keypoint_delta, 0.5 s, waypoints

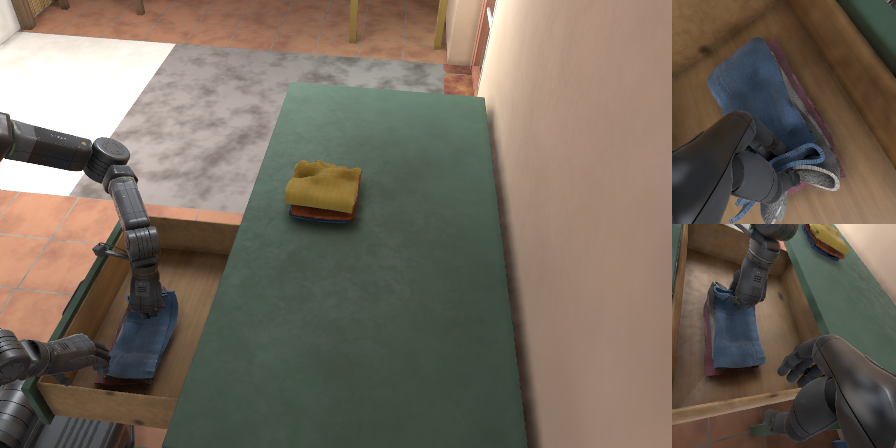R -495 1036 663, -7 100 6, 67 0 74, 43, tips 15 18 125, 21 76 125, 4 75 125, -12 75 122, -27 78 110. L -462 1185 961, -8 88 47, 5 -47 88, 6, tips 17 -33 125, 21 -54 126, 4 -55 125, -12 -51 120, -27 -49 109. Base. Camera 1878, 1 68 73, 100 -2 0

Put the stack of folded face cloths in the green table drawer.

R500500501502499503496499496t500500500i500500500m500500500r500500500l500500499 L501501507502482531498516468t499520499i499474499m500476500r500471502l500468501 B500500500
